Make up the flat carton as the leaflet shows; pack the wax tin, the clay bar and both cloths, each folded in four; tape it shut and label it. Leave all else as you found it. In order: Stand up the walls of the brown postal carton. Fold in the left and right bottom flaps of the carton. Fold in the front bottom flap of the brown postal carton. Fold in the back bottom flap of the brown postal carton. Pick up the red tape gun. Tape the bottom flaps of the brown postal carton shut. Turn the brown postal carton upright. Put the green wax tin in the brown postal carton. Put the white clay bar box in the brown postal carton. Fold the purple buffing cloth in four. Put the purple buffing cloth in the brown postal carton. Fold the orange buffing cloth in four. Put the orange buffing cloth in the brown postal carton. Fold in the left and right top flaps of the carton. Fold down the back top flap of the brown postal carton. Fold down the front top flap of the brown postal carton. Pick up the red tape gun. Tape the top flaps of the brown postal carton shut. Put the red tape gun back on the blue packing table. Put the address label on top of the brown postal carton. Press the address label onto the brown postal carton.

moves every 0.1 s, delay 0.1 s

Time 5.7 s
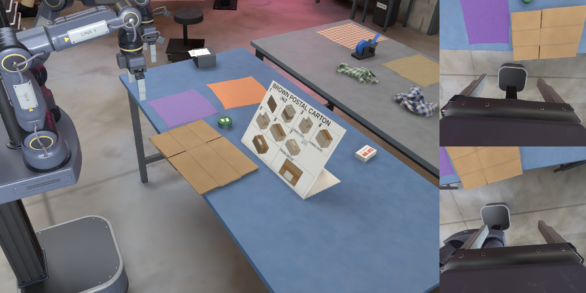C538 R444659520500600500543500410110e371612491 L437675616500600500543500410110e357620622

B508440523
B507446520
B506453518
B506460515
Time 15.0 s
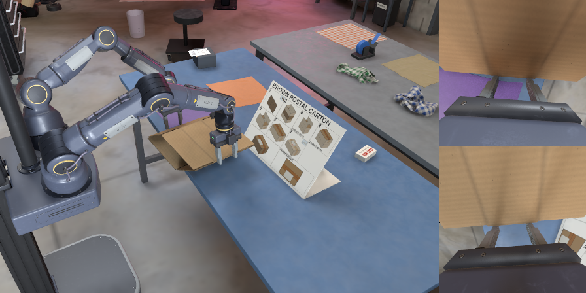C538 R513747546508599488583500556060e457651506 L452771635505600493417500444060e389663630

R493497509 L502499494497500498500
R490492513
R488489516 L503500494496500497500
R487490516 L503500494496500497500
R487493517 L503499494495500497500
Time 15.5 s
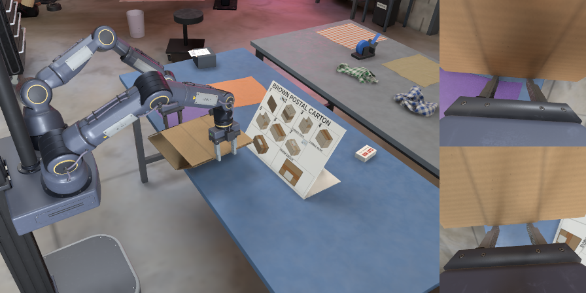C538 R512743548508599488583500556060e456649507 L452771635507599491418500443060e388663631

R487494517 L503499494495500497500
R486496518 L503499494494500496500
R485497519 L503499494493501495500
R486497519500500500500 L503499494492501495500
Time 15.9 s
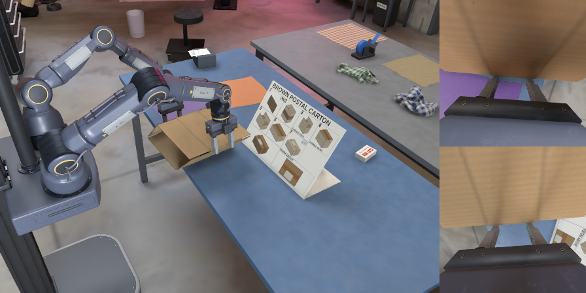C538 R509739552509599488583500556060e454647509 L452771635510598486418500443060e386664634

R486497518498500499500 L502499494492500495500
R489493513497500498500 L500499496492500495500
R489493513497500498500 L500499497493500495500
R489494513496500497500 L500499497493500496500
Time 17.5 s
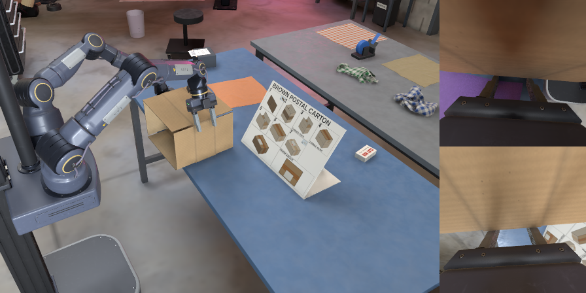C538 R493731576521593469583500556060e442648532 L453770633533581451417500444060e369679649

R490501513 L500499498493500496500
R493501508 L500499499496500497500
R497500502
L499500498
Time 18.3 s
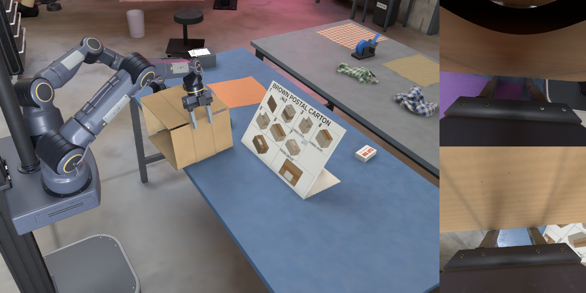C538 R489732581521593469582500557060e440649535 L453770633538574445417500444060e366684651

R507498487
R510498484
R510498484
R509499484502500501500
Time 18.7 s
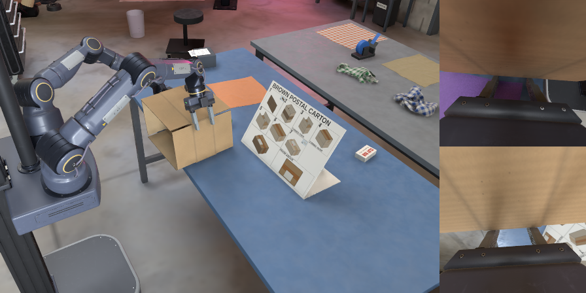C538 R492731577521593469582500557060e441648533 L453770633538574445417500444060e366684651

R509500484504500502500
R509502485504500503500
R509502486504500503500
R505502491
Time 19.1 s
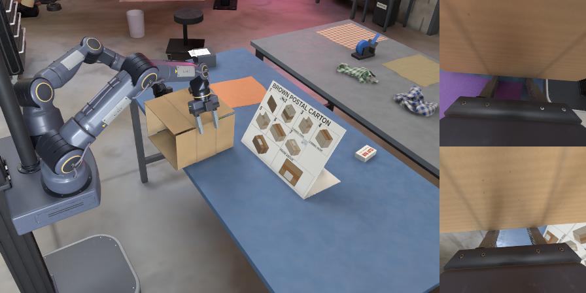C538 R496732571519594473583500556060e444646527 L453770633538574445417500444060e366684651

hold
hold
R503503492502500501500
R508506485504500503500
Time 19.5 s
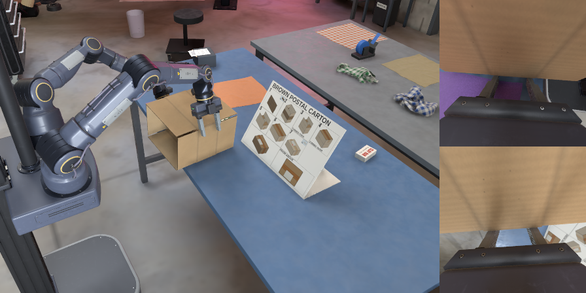C538 R497732569518595475582500557060e445645525 L453770633538574445417500444060e366684651

R511507482504500503500
R510507484504500503500
R508507486504500503500
R507507487504500503500
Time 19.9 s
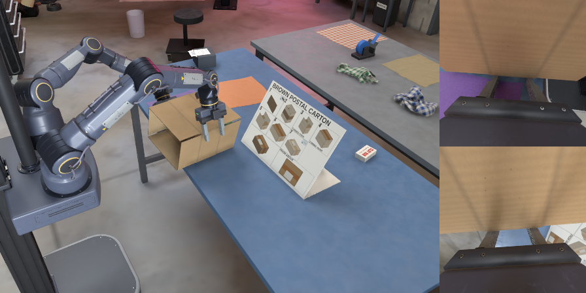C538 R501735563514597480582500557060e448645519 L453770633538574445417500444060e366684651

R507507487504500503500
R507507487504500503500
R507508487504500503500
R507507488504500502500
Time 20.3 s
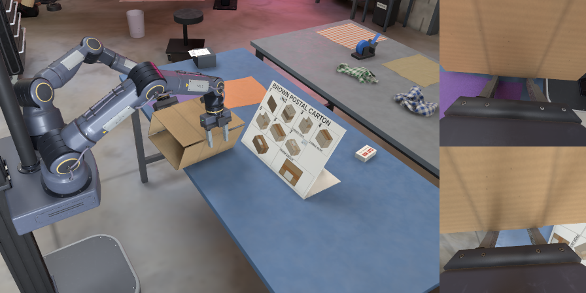C538 R505738558510598486582500557060e451646513 L453770633538574445417500444060e366684651

R504505492503500501500
R501501497
hold
hold
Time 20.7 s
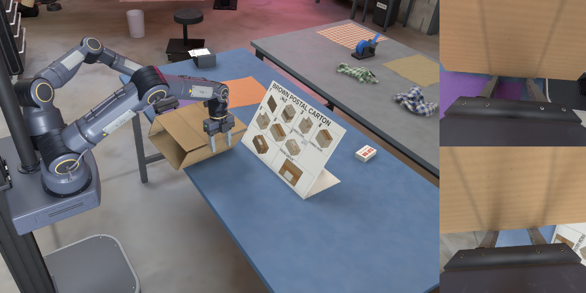C538 R507740555508599489582500557060e453647510 L453770633538575445417500444060e366684651

R495494506498500499500
R490488513496500497500
R487487517495500496500e493498516
R488489516495500496500
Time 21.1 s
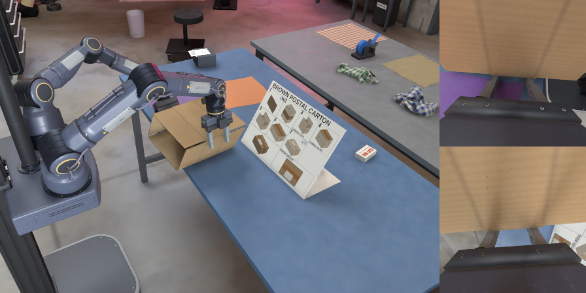C538 R504737559510598486583500557060e452646512 L453770633538575445417500444060e366684651

R489492514495500497500
R489493515495500497500
R488493515495500497500
R488494515495500496500
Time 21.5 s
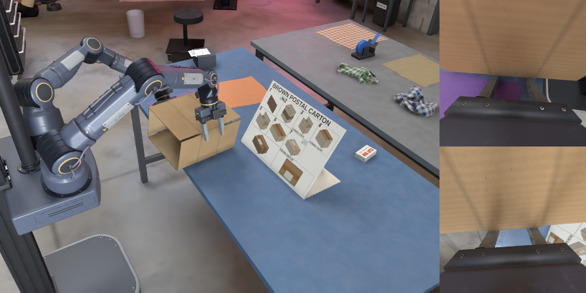C538 R500734565515597479582500557060e448646519 L453770633538575445417500444060e366684651

R488494515495500496500
R488495516495500497500
R488496516496500497500
R488498515496500497500
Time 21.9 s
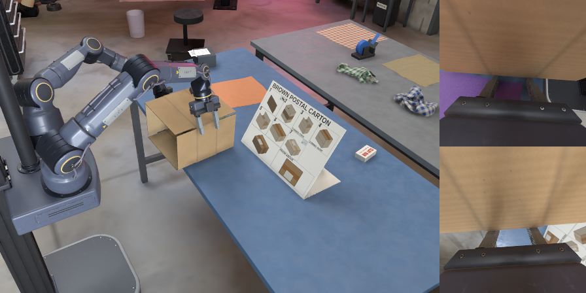C538 R495731572519594472582500557060e445646526 L453770633538575445417500444060e366684651

R492498509
hold
hold
hold
L496496504
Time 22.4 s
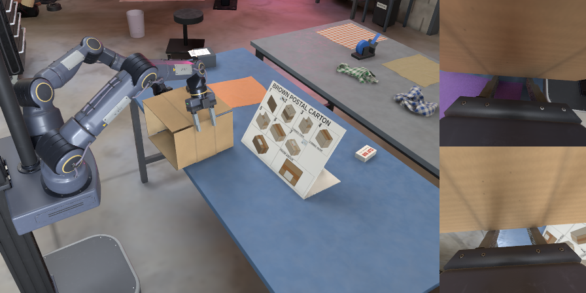C538 R493731575521593469582500557060e442647531 L453770633538574445417500444060e366684651

L493492509
L491489513
L491489512
L490490511500498499500
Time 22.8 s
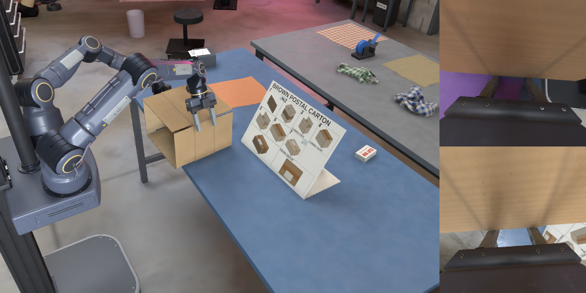C538 R493731575521593469582500557060e442647531 L451768637537575445417500444060e364683652

L490490509500496499500
L489490505500493499500
L489490501500489498500
L488491498499486498500
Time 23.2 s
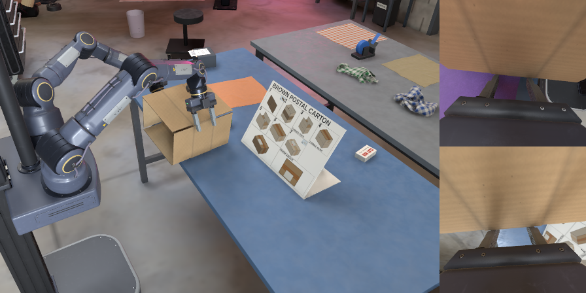C538 R493731575521593469582500557060e442647531 L447764641541574447421501439060e359679653

L487491497499484498500
L488490496499483497500
L488490496499483497500
L487491496499483497500
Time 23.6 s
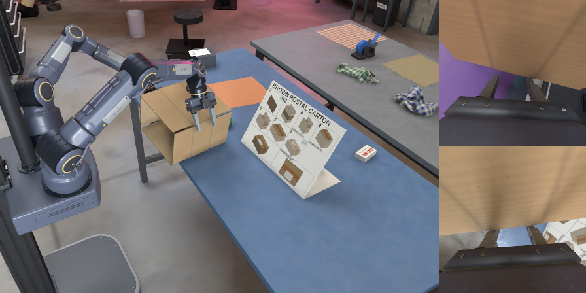C538 R493731575521593469582500557060e442647531 L442761640555572457436503423060e348672654

L487491497500484497500
L487490497500483497500
L488490497499483497500
L487491496499483497500
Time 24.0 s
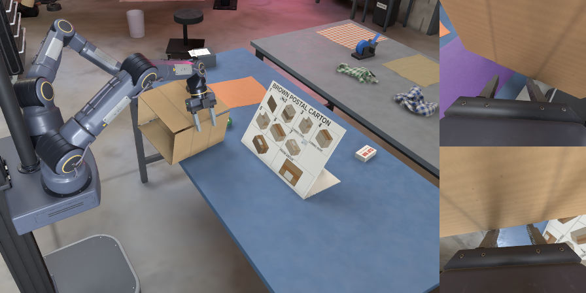C538 R493731575521593469582500557060e442647531 L437757640566569472457505410060e338666654

L486491497499483497500
L486491497499484497500
L486491497499484498500
L486491497500483498500
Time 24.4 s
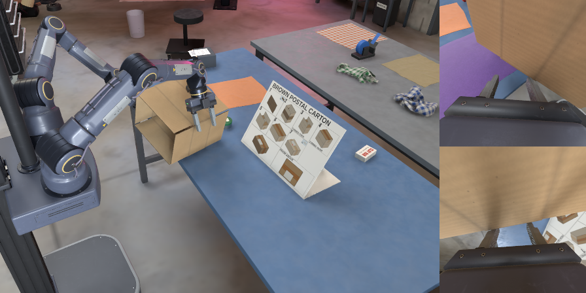C538 R493731575521593469582500557060e442647531 L431754639574566488480505402060e329663653

L487491496500483497500
L487492494499483497500
L488492492499484497500
L488493487500484497500
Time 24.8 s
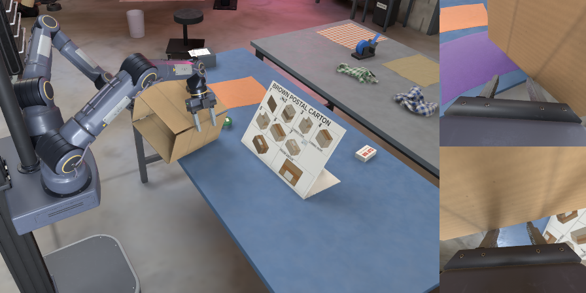C538 R493731575521593469582500557060e442647531 L426751638577564506504504400060e324662652

L489495482500484497497
L490496477499484497500e512520507
L491497475499484497496e519525509
L491497474499484497500e526531509
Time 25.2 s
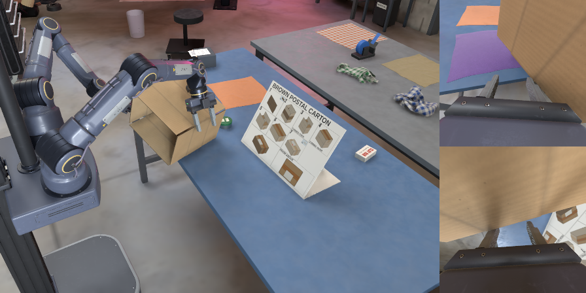C538 R493731575521593469582500557060e442647531 L421749631576561524528503404060e326666654

L492498474500485497500e535534508
L495498473500486497500e543539505
L500499473501488497494e550542501
L507500471501491496500
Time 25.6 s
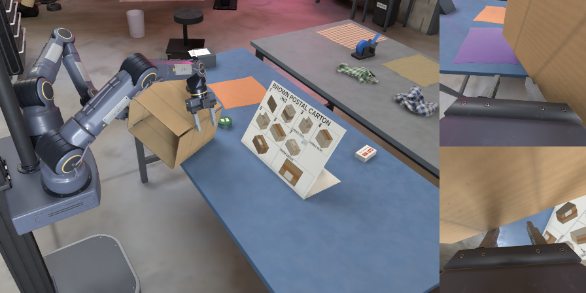C538 R493731575521593469582500557060e442647531 L418748622571558540548501412056e338679657

L513502472502494495500
L512502481
hold
L502499498
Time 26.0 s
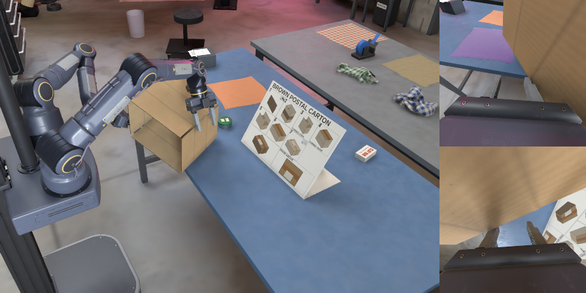C538 R493731575521593469582500557060e442647531 L421748612570553548557500418050e358693654

hold
L502500499
L505504505501504500500
R500500499 L508508511501507500500
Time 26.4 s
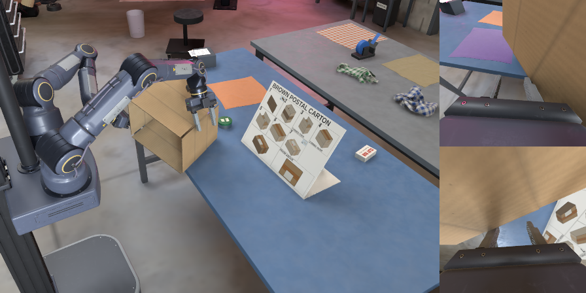C538 R493731575521593469582500557060e442647531 L421749612570553547556500417050e358693654

L510510515500508500500e471489508
L510510515499508500500e474491504
L511510514500509499500
L512511514500509499500
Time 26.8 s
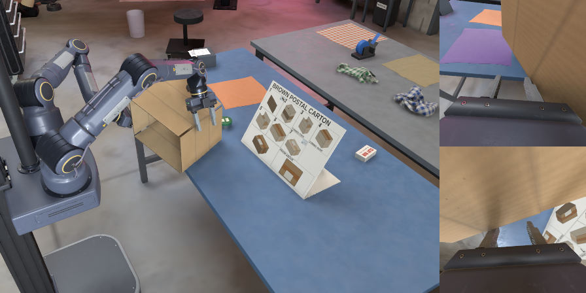C538 R493731575521593469582500557060e442648531 L426753618575553539547500412050e349689657

L512511514500508500500
L512510514500508500500
L513510513500508500500
L514511513500508500500
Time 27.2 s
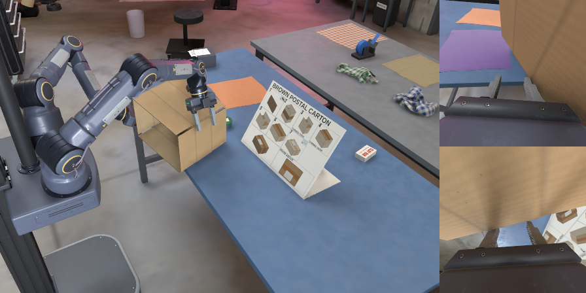C538 R493731575521593469582500557060e442648531 L431758625579553530536500407050e343685657

L515511512500508500500
L515510511500508500500e495504501
L516510510500508500500
L516510510500508500500
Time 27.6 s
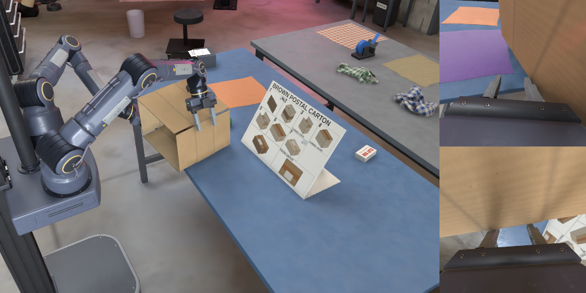C538 R493731575521593469582500557060e442648531 L438763630582553521525500403050e340685658

L517511510500508500500
L516510509500508500500
L510506505
hold
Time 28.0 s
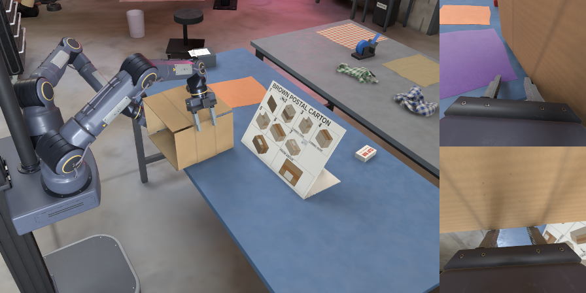C538 R493731575521593469582500557060e442648531 L444768634584553512514500401050e341688658

hold
R500498498494500495500
R500497497487500491500 L500499499
R500496498484500489500
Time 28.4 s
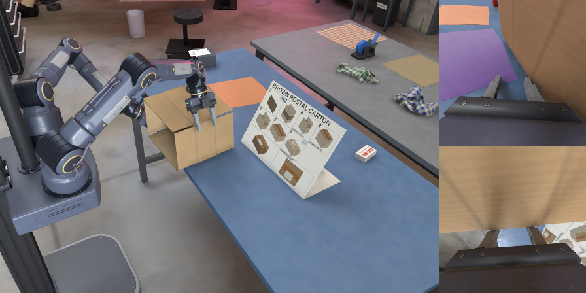C538 R493730575525590464583500556060e441648532 L445768634584553512514500401050e341688658

R500496497484500489500
R500496497484500489500
R500497497486500490500
R500499498491500494500
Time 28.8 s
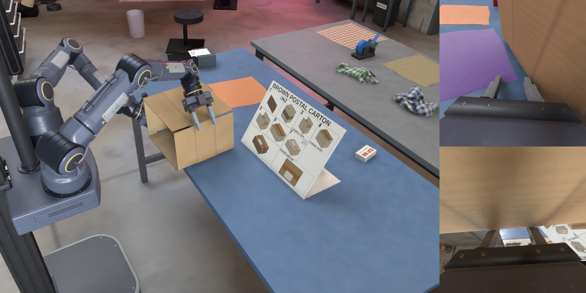C538 R494729575537575445583500556060e436653543 L445768634584553512514500401050e341688658

R500502498
hold
R500504498500500500500
hold
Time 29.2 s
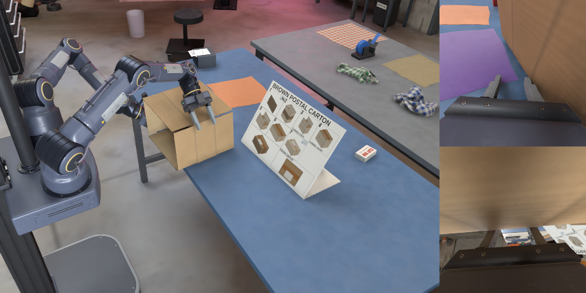C538 R494729575540571442583500557060e434656546 L445768634584553512514500401050e341688658

hold
hold
L498498502
L496498505
L494499507
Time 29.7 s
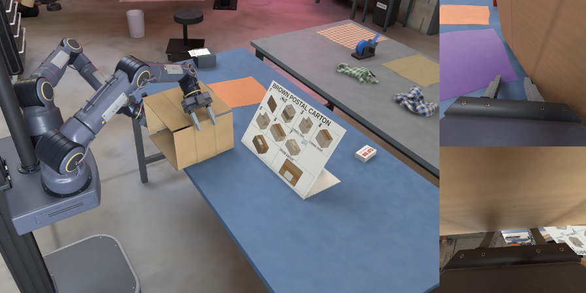C538 R494729575540571442583500556060e434656546 L444768635584553511513500401050e341688658

L493499507
L494499508
L495499507
L496499504
